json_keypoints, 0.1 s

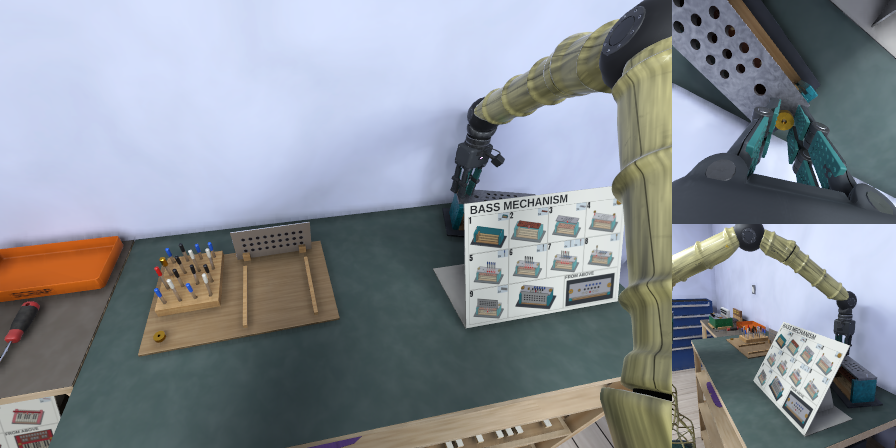R 910 -469 135, -1 0 -100, -35 94 0, 22. Base. Head -5 41. Camera 135 -8 693, 75 -7 -65, -9 -100 0
{"arm": {"points": [911.0, -469.3, 254.5, 917.6, -488.9, 134.5, 903.2, -449.8, 134.6]}, "base": [0.0, 0.0, 0.000], "head": [-0.091, 0.712]}

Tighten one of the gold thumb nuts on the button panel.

{"arm": {"points": [911.4, -468.8, 257.0, 924.3, -491.3, 137.0, 899.2, -446.6, 136.9]}, "base": [0.0, 0.0, 0.001]}
